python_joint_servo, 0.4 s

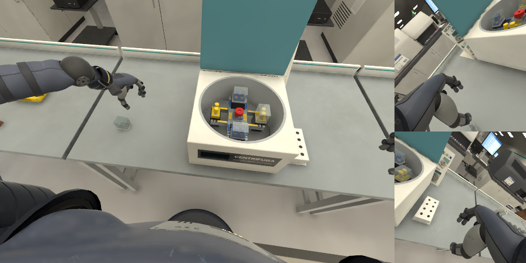R joints 123 111 -115 135 65 -72 37, 375 -422 280, 0 0 -100, 99 -15 0, 50, tips 15 14 124, 24 78 125, 6 80 125, -10 41 66, -22 39 59. L joints 97 80 -114 115 68 -38 25, 496 339 188, 1 0 -100, -94 34 -1, 59, tips 15 -9 124, 24 -84 125, 6 -84 125, -10 -40 66, -21 -39 59. Torso joints 750. Base. Camera 117 14 666, 52 11 -85, 21 -98 0
right.servo_j([2.142, 1.930, -1.999, 2.364, 1.138, -1.261, 0.641])
right.gripper.move(0.050)
right.move_thumb(0.015, 0.014, 0.124)
right.move_index(0.024, 0.078, 0.125)
right.move_middle(0.006, 0.080, 0.125)
right.move_ring(-0.010, 0.041, 0.066)
right.move_little(-0.022, 0.039, 0.059)
left.servo_j([1.691, 1.388, -1.991, 2.001, 1.190, -0.670, 0.437])
left.gripper.move(0.059)
left.move_thumb(0.015, -0.009, 0.124)
left.move_index(0.024, -0.084, 0.125)
left.move_middle(0.006, -0.084, 0.125)
left.move_ring(-0.010, -0.040, 0.066)
left.move_little(-0.021, -0.039, 0.059)
torso.move(0.750)
base.move(0.000, 0.000, 0.000)

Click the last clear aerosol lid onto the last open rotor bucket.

right.servo_j([2.142, 1.929, -2.000, 2.363, 1.137, -1.261, 0.641])
right.move_thumb(0.015, 0.013, 0.124)
right.move_index(0.024, 0.079, 0.125)
right.move_ring(-0.010, 0.041, 0.065)
right.move_little(-0.021, 0.039, 0.059)
left.servo_j([1.582, 1.496, -2.002, 1.914, 1.034, -0.590, 0.615])
left.move_thumb(0.016, -0.010, 0.124)
left.move_middle(0.007, -0.083, 0.125)
